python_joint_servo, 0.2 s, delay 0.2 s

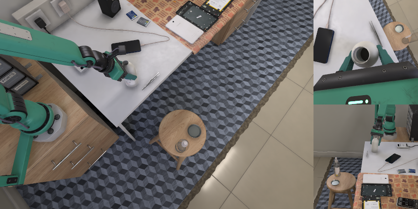R joints -25 7 134 6 172, 389 182 844, 50 23 -84, 52 -85 7, 62. Camera 499 -201 1477, 0 34 -94, 100 -4 -1
arm.servo_j([-0.438, 0.129, 2.331, 0.102, 3.010])
arm.gripper.move(0.062)

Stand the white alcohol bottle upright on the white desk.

arm.servo_j([-0.438, 0.134, 2.332, 0.095, 3.010])
arm.gripper.move(0.090)
